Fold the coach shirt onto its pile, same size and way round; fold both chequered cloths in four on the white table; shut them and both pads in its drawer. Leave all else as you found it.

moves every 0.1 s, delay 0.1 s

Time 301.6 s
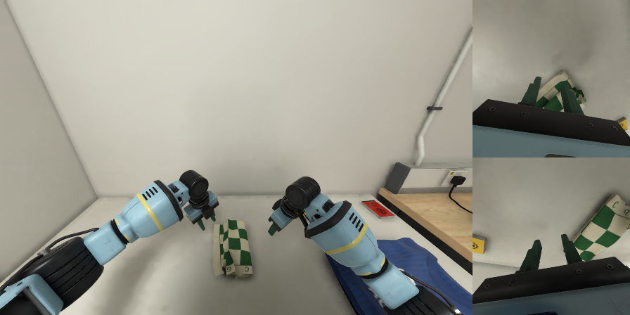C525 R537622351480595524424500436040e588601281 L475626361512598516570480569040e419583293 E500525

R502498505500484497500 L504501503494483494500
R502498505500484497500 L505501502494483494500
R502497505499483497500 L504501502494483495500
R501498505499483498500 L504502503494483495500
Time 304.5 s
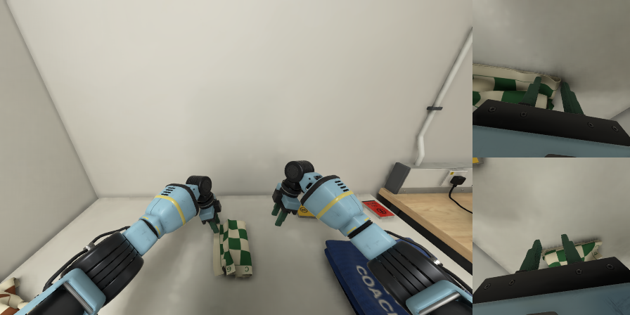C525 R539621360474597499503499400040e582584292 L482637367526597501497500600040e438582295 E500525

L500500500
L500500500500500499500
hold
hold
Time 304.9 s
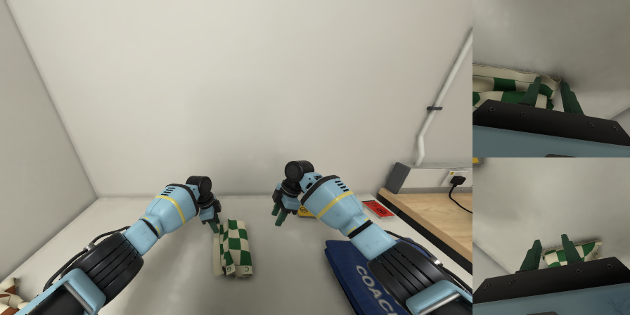C525 R539621360474597499503499400040e582584292 L482638367526596501497500600040e438582295 E500525

hold
L500502500
L501503500
L501504499
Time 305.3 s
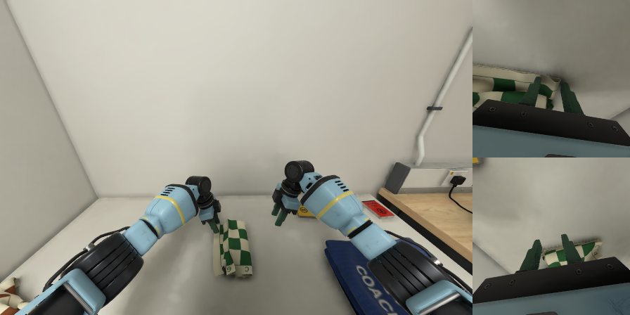C525 R539621360474597499503499400040e582584292 L482638367527596501497500600040e438582295 E500525

L501504500500500500492
hold
hold
L500503500
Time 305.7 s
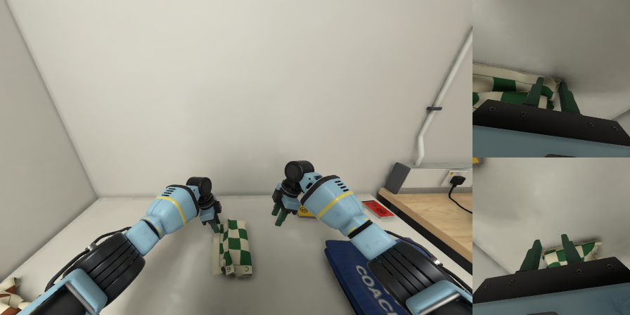C525 R539621360474597499503500400040e582584292 L482639367527596501497500600032e439582295 E500525

L500504500
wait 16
L500505500
hold
L500504500
hold
hold
hold
hold
hold
hold
hold
L500505500
hold
L500504500
hold
hold
hold
hold
hold
L500505500
hold
hold
L500504500
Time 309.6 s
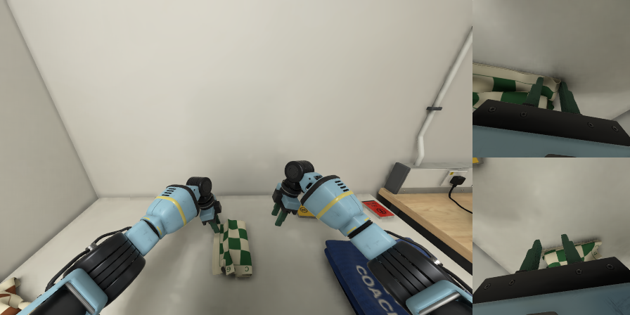C525 R539621360474597499503499400040e582584292 L482639367527596500497500600032e439582295 E500525

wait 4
L500505500
hold
hold
L500504500500500500493
hold
hold
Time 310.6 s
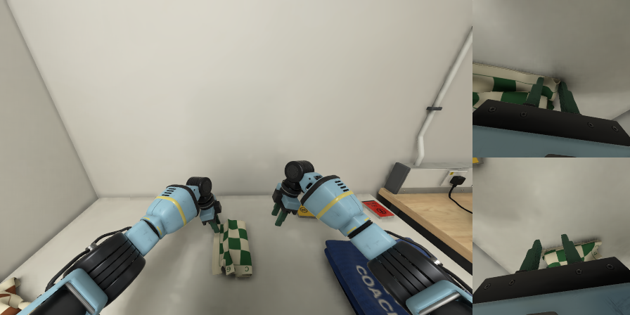C525 R539621360474597499503500400040e582584292 L483639367527596500497501600025e439582295 E500525

hold
L500505500501500500493
hold
hold
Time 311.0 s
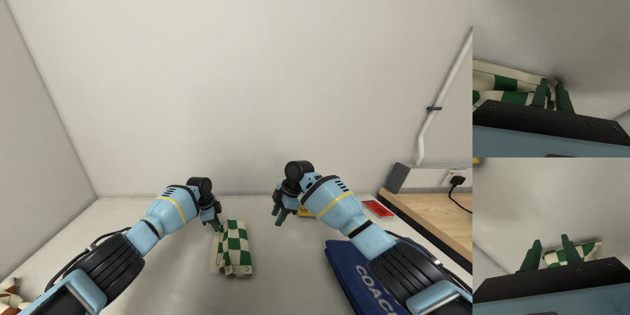C525 R539621360474597499503500400040e582584292 L483639367527596501497500600018e438583295 E500525

hold
L499504500500500501494
hold
L500505501500500500495
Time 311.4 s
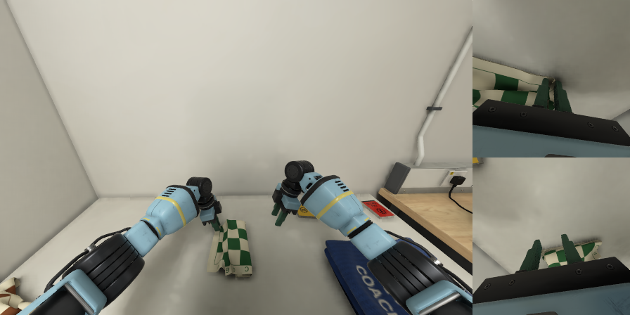C525 R539621360474597499503500400040e582584292 L483639367526596501497500600013e438583295 E500525

hold
hold
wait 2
L499504499
hold
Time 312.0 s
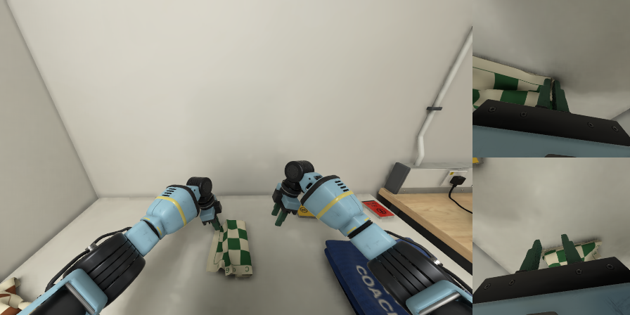C525 R539621360474597499503500400040e582584292 L483639367527596501497500600006e439582295 E500525

L500505499499500500495
hold
hold
hold
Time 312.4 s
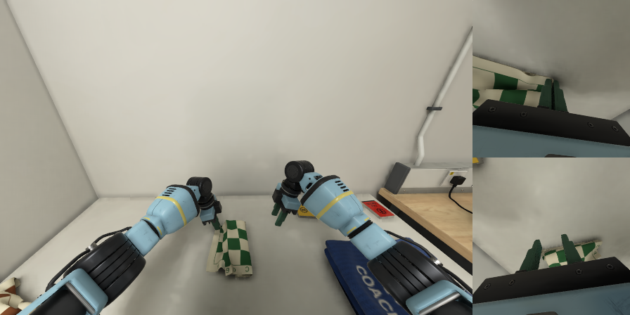C525 R539621360474597499503500400040e582584292 L483639367527596501497500600002e439582295 E500525

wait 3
L497501499
L495498499501499500500
L492492499
L490487498502500500500
L488482498502500500500
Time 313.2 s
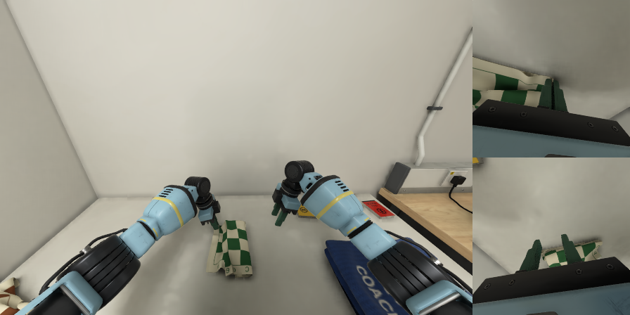C525 R539620360474597499503499400040e582584292 L480636367527596502496498600002e433584294 E500525

L486481498502500500500
L484480499503500499500
L483482498503500499500
L482482498503500498500
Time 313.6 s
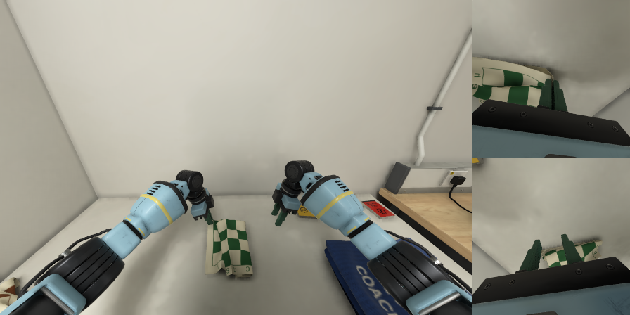C525 R539620360474597499503500400040e582584292 L475629366527596506497495600002e426584293 E500525

L483482499503501498500
L482483499503501498500
L481483499503500498500
L481483499503500498500
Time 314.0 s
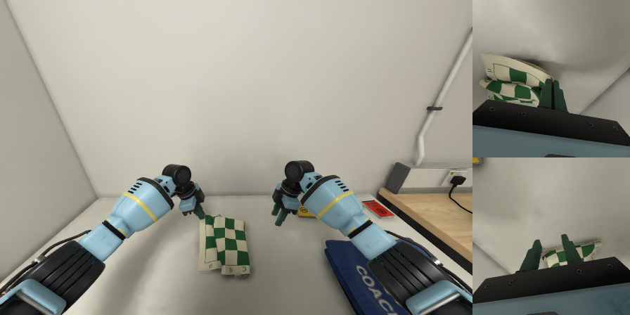C525 R539621360474597499503500400040e582584292 L467621365530595510497490599002e417584292 E500525

L481482499504500499500
L482483499504500499500
L482484499503500498500
L480486499503501498500
